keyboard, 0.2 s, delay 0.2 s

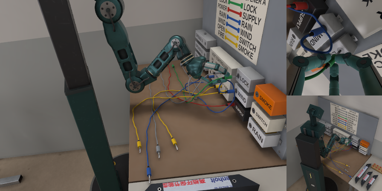R 293 406 756, 88 24 -42, 36 -91 22, 12, tips 0 -16 152, 9 5 150, -14 8 152. Base. Camera 605, -6 52 85, 99 11 0

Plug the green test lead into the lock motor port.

> x12
